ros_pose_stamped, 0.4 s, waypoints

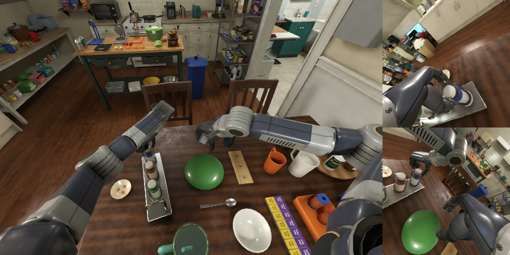R 498 -88 289, 0 0 -100, 86 50 0, 56, tips 16 11 125, 24 83 126, 6 82 126, -10 40 66, -22 39 59. L 579 186 180, 0 0 -100, 34 -94 0, 44, tips 15 -17 124, 24 -76 126, 6 -77 126, -10 -40 66, -21 -39 59. Base. Camera 116 -6 778, 70 -5 -71, -7 -100 0
right_pose: {position: {x: 0.4977, y: -0.0885, z: 0.2892}, orientation: {x: 0.498, y: 0.867, z: 0.002, w: 0.001}}
right_gripper: {position: 0.0562}
right_thumb: {thumb_x: 0.0156, thumb_y: 0.0114, thumb_z: 0.1246}
right_index: {index_x: 0.0243, index_y: 0.0827, index_z: 0.1261}
right_middle: {middle_x: 0.0064, middle_y: 0.0824, middle_z: 0.1256}
right_ring: {ring_x: -0.0100, ring_y: 0.0404, ring_z: 0.0663}
right_little: {little_x: -0.0215, little_y: 0.0389, little_z: 0.0594}
left_pose: {position: {x: 0.5794, y: 0.1858, z: 0.1800}, orientation: {x: -0.985, y: -0.173, z: 0.001, w: 0.001}}
left_gripper: {position: 0.0442}
left_thumb: {thumb_x: 0.0149, thumb_y: -0.0174, thumb_z: 0.1244}
left_index: {index_x: 0.0240, index_y: -0.0762, index_z: 0.1256}
left_middle: {middle_x: 0.0064, middle_y: -0.0769, middle_z: 0.1256}
left_ring: {ring_x: -0.0100, ring_y: -0.0402, ring_z: 0.0659}
left_little: {little_x: -0.0215, little_y: -0.0387, little_z: 0.0591}
base: {forward: 0.0000, left: 0.0000, turn_left: 0.000}

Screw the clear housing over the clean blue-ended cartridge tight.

right_pose: {position: {x: 0.4980, y: -0.0888, z: 0.2890}, orientation: {x: 0.498, y: 0.867, z: 0.002, w: 0.000}}
right_thumb: {thumb_x: 0.0156, thumb_y: 0.0110, thumb_z: 0.1246}
right_index: {index_x: 0.0243, index_y: 0.0834, index_z: 0.1261}
right_middle: {middle_x: 0.0064, middle_y: 0.0829, middle_z: 0.1257}
right_ring: {ring_x: -0.0100, ring_y: 0.0404, ring_z: 0.0664}
right_little: {little_x: -0.0215, little_y: 0.0389, little_z: 0.0596}
left_pose: {position: {x: 0.5803, y: 0.1869, z: 0.1787}, orientation: {x: -0.986, y: -0.168, z: 0.001, w: 0.001}}
left_gripper: {position: 0.0281}
left_thumb: {thumb_x: 0.0149, thumb_y: -0.0283, thumb_z: 0.1244}
left_index: {index_x: 0.0240, index_y: -0.0642, index_z: 0.1257}
left_middle: {middle_x: 0.0064, middle_y: -0.0659, middle_z: 0.1256}
left_ring: {ring_x: -0.0101, ring_y: -0.0403, ring_z: 0.0660}
left_little: {little_x: -0.0212, little_y: -0.0387, little_z: 0.0591}
